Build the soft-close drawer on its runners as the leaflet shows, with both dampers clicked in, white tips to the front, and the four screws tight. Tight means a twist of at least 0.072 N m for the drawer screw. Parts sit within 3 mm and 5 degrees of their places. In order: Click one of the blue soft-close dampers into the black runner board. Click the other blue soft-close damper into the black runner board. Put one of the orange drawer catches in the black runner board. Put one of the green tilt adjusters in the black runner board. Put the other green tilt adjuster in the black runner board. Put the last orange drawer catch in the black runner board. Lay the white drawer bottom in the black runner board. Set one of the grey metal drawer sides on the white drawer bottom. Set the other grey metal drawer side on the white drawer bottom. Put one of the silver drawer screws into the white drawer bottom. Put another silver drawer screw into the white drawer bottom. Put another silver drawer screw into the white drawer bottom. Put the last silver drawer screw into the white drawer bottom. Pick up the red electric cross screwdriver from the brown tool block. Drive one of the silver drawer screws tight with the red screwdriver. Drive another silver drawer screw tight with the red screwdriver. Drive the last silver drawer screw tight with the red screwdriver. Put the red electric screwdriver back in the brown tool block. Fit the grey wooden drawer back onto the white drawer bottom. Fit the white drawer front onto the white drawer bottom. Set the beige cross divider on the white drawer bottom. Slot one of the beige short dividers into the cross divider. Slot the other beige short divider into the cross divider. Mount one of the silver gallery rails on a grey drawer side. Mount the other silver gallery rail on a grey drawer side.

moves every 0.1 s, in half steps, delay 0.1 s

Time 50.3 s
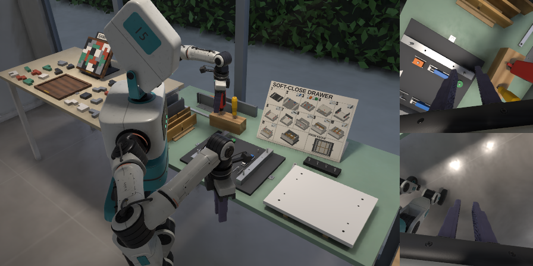C534 R505708439500600500527500404025e451662392 L506712617489599507494492600038e458655660

L479468508494458487500
L484480507494468490500
L490498506497478494500
L494510503498488496500
L497510501499494497500
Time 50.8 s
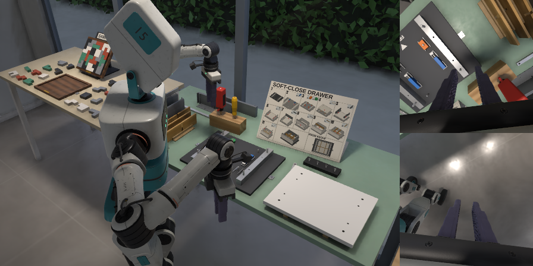C534 R505708439500600500527500404025e451662392 L501707619500600500462500593038e445660664

hold
hold
hold
B500500497
B500500486
B500500470
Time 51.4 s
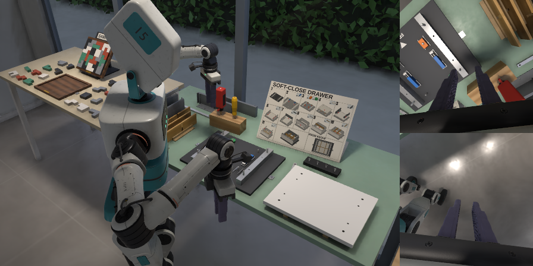C534 R504708439500600500527500404025e450662392 L501708619500600500461500592038e445661664

R499500497 B500500455
L502500497 B500500444
R498500499 B500500436
B500500431
B500500431
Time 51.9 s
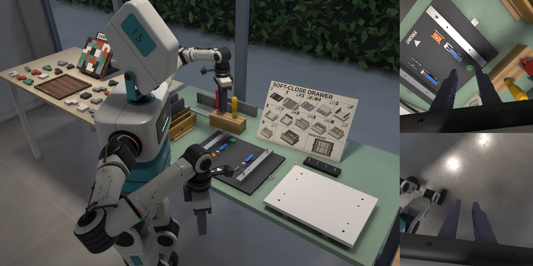C534 R487708425500600500509500400025e425662388 L516708603500600500478500598038e469661657

B500500434
R500500500 B500500441
B500500452
B500500466
R502500501 L499500502 B500500481
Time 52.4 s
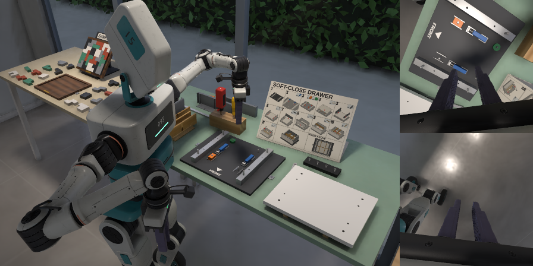C534 R461708412501600500486500401025e392663391 L531708578500600500502500600038e498661642

L499500502500500500500 B497500494
R502500501 L501500503 B488500498
B475500495
B461500491
B450501488
